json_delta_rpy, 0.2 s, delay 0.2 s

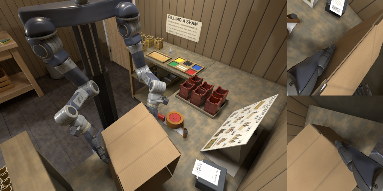R 499 -98 212, 25 90 -35, 35 -42 -83, 28, tips 55 104 74, 27 143 97, 5 151 105, -17 143 100, -40 123 85. L 508 40 194, 15 -92 -36, -40 -39 83, 26, tips 56 -104 74, 26 -142 99, 3 -148 107, -18 -143 100, -40 -122 86. Base. Camera 925 -156 862, -65 34 -67, 49 87 -3

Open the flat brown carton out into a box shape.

{"right": {"position": {"x": -0.3, "y": -2.2, "z": -0.5}, "grip": 0.30, "middle": {"middle_x": -1.0, "middle_y": 1.6, "middle_z": -1.4}, "ring": {"ring_x": -0.1, "ring_y": 1.2, "ring_z": -1.3}}, "left": {"position": {"x": 1.0, "y": 8.8, "z": -30.4}, "grip": 0.25, "thumb": {"thumb_x": -1.7, "thumb_y": -1.3, "thumb_z": -0.1}, "middle": {"middle_x": 0.7, "middle_y": -0.2, "middle_z": -1.0}}}
